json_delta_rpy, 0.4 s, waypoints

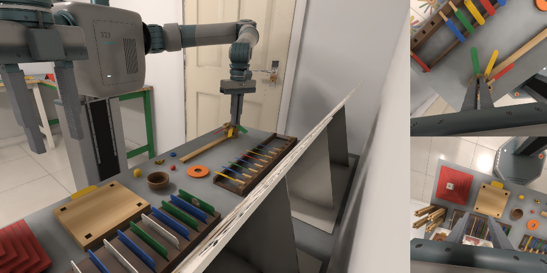R 443 -420 213, 0 0 -100, 0 100 0, 50. L 512 195 74, 0 0 -100, -64 -77 0, 7. Base. Camera 809 -586 356, -45 81 -39, 87 49 2

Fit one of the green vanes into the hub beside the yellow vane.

{"right": {"position": {"x": -0.2, "y": -0.1, "z": 0.0}}, "left": {"position": {"x": 0.0, "y": -0.3, "z": -5.4}, "rotation": {"roll": 0.0, "pitch": -0.1, "yaw": -0.1}, "grip": 0.00}, "base": {"forward": 0.0, "left": -0.1, "turn_left": 0.0}}
